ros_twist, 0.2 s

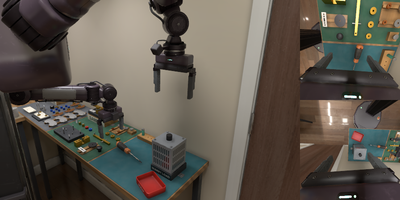R 435 -170 420, -1 0 -100, -50 86 0, 110. L 311 204 116, 0 0 -100, 93 36 0, 110. Base. Camera 89 -753 647, 39 85 -36, 91 -42 -1

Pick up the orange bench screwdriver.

right_twist: {linear: {x: -0.002, y: -0.002, z: 0.000}, angular: {x: 0.00, y: 0.00, z: 0.00}}
right_gripper: {position: 0.110}
left_twist: {linear: {x: -0.002, y: -0.003, z: 0.001}, angular: {x: 0.01, y: 0.00, z: 0.00}}
left_gripper: {position: 0.110}
cmd_vel: {linear: {x: 0.142, y: -0.075}, angular: {z: -0.31}}
